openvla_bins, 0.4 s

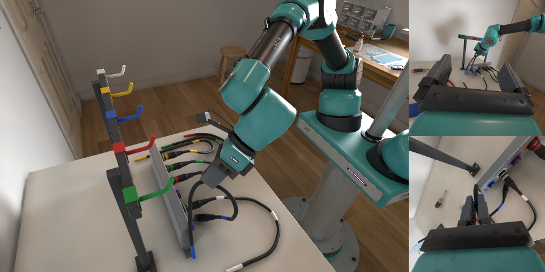R 14 94 543, -60 72 34, 16 -30 94, 9. L 462 93 396, -95 -31 -7, 16 -64 75, 94. Camera 665, 1 -76 -65

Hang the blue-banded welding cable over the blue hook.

112 77 96 89 148 162 0 128 128 128 128 128 128 255
